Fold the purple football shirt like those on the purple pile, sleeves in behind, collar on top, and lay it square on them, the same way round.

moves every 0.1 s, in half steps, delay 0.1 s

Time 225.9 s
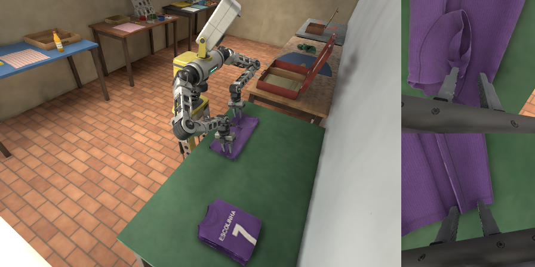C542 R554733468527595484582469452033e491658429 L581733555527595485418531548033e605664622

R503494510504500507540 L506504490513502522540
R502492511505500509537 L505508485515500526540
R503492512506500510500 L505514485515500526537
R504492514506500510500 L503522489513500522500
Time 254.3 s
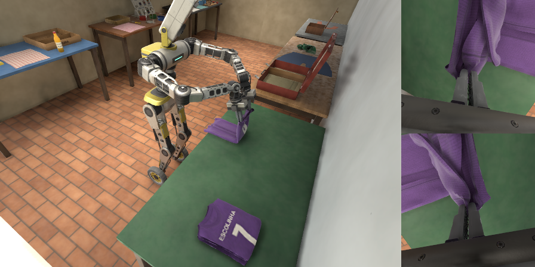C542 R570697497532593481580463452004e485648483 L589697529532593482420537547004e559644610

R517500490 L517500490 B490500500
R515498491 L517498490 B491500500
R515500491 L515500491 B491500500
R514500492 L514500492 B492500500
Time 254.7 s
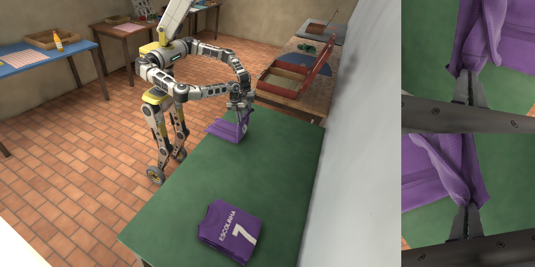C542 R570697497532593481580463452004e483648488 L589697529532593482420537547004e554644609

R512500493 L512500493 B493500500
R510500494 L510500494 B494500500
R509500495 L509500495 B495500500
R509500495 L507500496 B496500500
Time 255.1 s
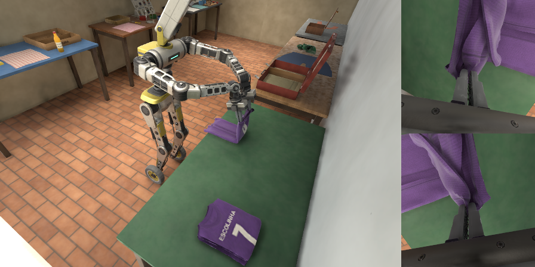C542 R570697497532593481580463452004e482647492 L589697529532593482420537547004e551644608

R507500496 L508500498 B496500500
R505500497 L506500499 B497500500
B498500500
L502500499
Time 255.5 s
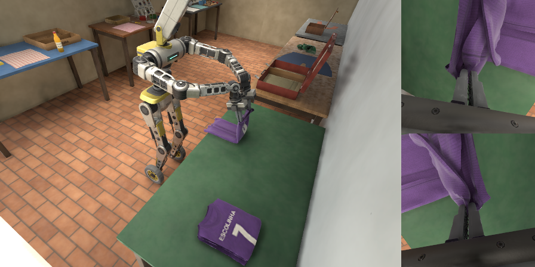C542 R570697497532593481580463452004e482647494 L589697529533593482420537547004e549644608

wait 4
R500500500
hold
hold
R488498507498500497500 L489496509498500497500
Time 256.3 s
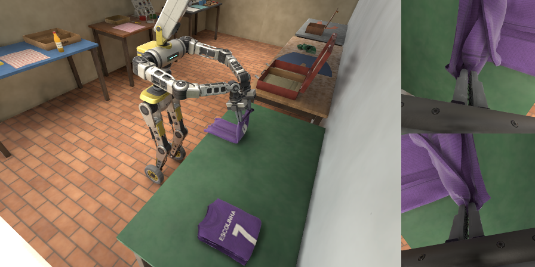C542 R570697497532593481580463452004e482647494 L589697529533593482420537547004e549644608

R476496514497498495500 L479494515495500496500
R468500517496498493500 L470500520494500494500
R464508521495500491500 L464508521496500493500
R460518524495502491500 L460518524495500491500
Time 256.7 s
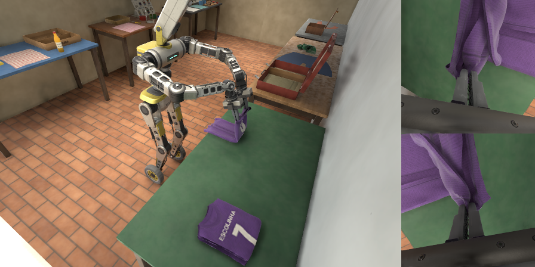C542 R565697500536591479578458454004e478648489 L584697532536591479422542546004e551645614

R459522525495500491500 L459522525495500491500
R459528525494500490500 L459528525494500490500
R459532525494500490500 L459532525494500490500
R460536524494500490500 L459536525494500490500
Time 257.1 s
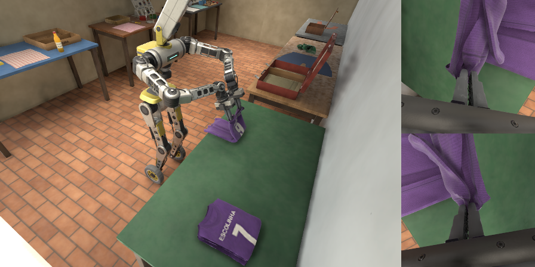C542 R556702506543587475575450456004e471653483 L574702537543587475425550544004e552648622

R460538524494500490500 L461538525493500488500
R462540522491500489500 L463540524493500488500
R462538522491500489500 L462540522496500489500e497520518
R461538521494500490500 L462538522496500489500
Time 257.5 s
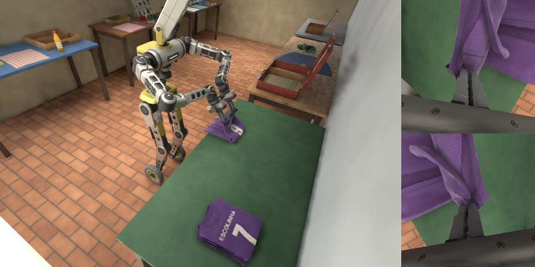C542 R547711511550581470570442459004e465659481 L566711543550581470430558541004e551654629

R461538521494500490500e482522497 L462536522493500488500
R464538521494500490500 L464538521494500490500
R467538519494502490500 L466538520494500490500
R471538517495500491500 L471538517495500491500
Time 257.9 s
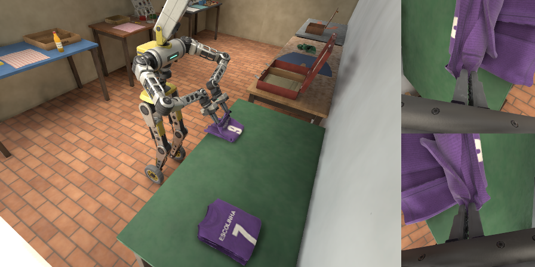C542 R539719516556576467565435461004e461664481 L558719548557575466435566538004e550659632

R474534515495500491500 L474536515495500491500
R479532512496500493500 L479532512498500492500
R485528509497500495500 L485526509497500495500
R491516505498500497500 L491516505498500497500
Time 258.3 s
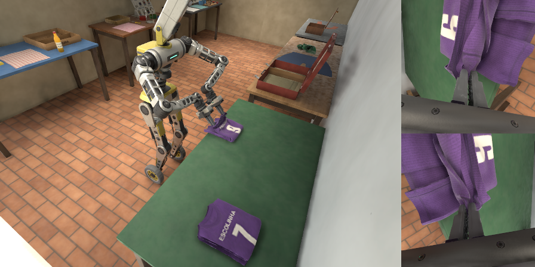C542 R534726519561571464561430464004e458671482 L552726551561571464439571536004e548666633

hold
hold
hold
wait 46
R496514500496500498500 L498514504498500497500
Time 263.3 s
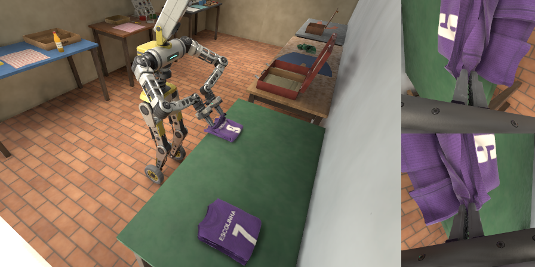C542 R533728519561570464560429464004e458672483 L552728551562570464440572536004e547667633

R492528502494500494500 L494528506497500495500
R490532503495500491500 L491532505496500493500
R491530505495502491500 L491530505496500493500
R493528504497500495500 L494528506497500495500
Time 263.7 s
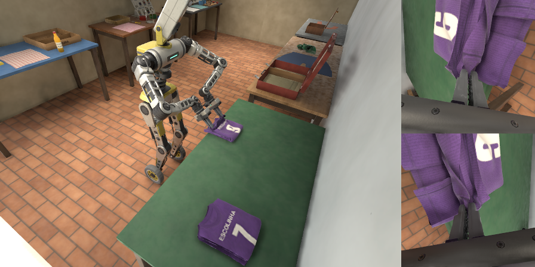C542 R531732520564567462558426466004e457675484 L550732552564567462442574534004e545671634

R495524503498500497500 L494524506498500497500
R496514500e502504503 L497514502
L498504501499500498500e501498495
R500500500500500500500
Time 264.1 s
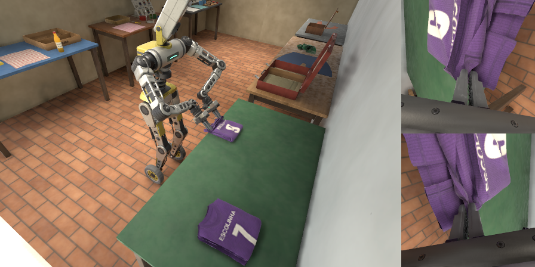C542 R530737521566564460555423468004e456678486 L549737553566564461445577533004e543674634

L500500500
hold
hold
hold
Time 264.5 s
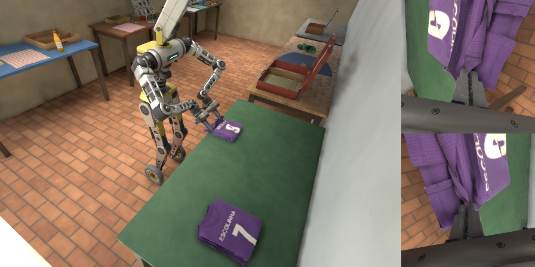C542 R530737521566564460555423468004e456678486 L549737553566564460445577533004e544673633

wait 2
R500500500500500500515 L500500500501498502515
R501498502 L500498500
R498496501499500498500 L498496501499500498500
R495496503498500497500 L495498503498500497500
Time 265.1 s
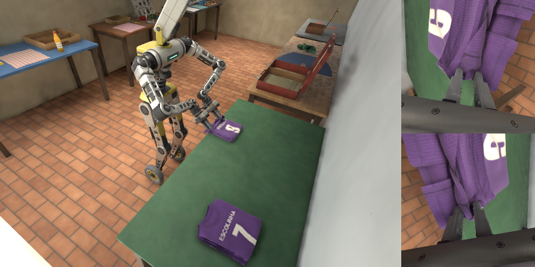C542 R530737521566564460555423468018e456678486 L549737553566564461444577532019e544673633

R488496507497500495500 L488498507497500495500
R483496510496500493500 L482496509496500493500
R478496513495500491500 L478494513494500490500
R474494515494500490500 L474494515494500490500
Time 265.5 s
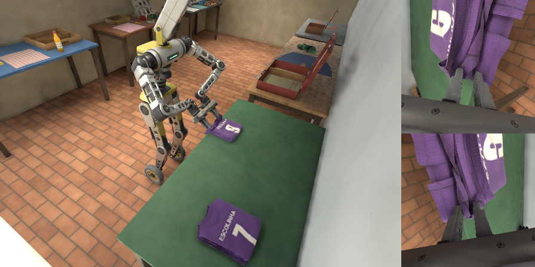C542 R527736523569560459552420470019e455679486 L546736554569560459448580530019e543675634

R472496516494500490500 L472496516496500489500
R475496517495500491500 L476494514495500491500
R487498510 L485498509
R495500503 L495500503
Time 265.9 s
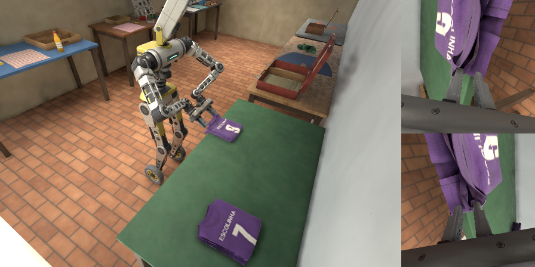C542 R522735526573553457546415473019e453682487 L541735558573554457454584527019e541678635

hold
hold
hold
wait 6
R486500508499500494500 L486500508496500493500
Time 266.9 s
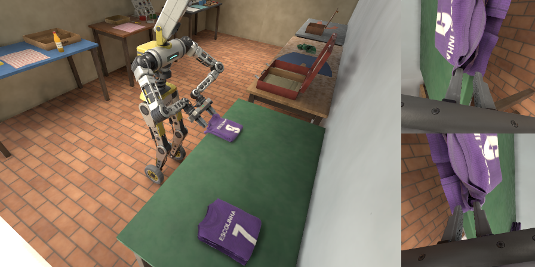C542 R521735526573553457546415473019e453683488 L540735558573554457454584527019e541679635

R474502515496500489500e496514509 L474502515493500488500
R467504519493500488500 L467504519493500488500e485520495
R471504517493500488500 L471506517495500487500
R483504510 L483504510
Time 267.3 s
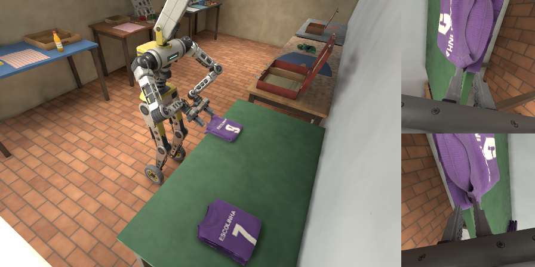C542 R517735529576547455540412476019e452685489 L536735561576547455459588524019e538682635

L493502504499500498500
L500500500
hold
R500500500499500498500
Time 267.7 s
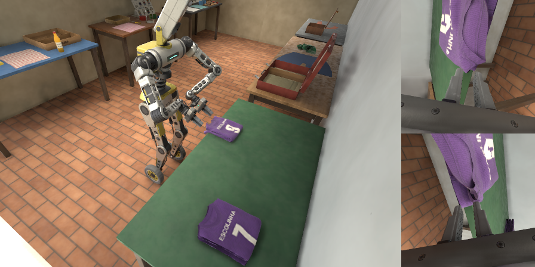C542 R515736530577544454538410477019e451687491 L533736562578544454463590522019e537683635

hold
R498500501500500500540 L500500500500500500540
R495506503498500497540 L495504503498500497540
R488512507493500492540 L490510506495500491540
